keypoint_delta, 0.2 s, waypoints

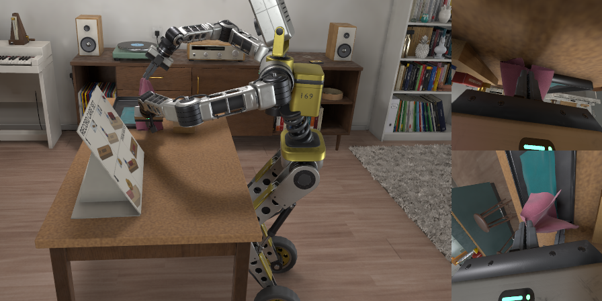R -317 487 1795, -57 82 -6, 81 58 7, 2. L -289 660 1676, -11 72 69, -99 -2 -13, 3. Base. Camera 691, 2 42 91, 100 -5 0

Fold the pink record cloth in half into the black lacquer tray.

R500500500497497500504502500 L505481494485508486494511488 B500500500
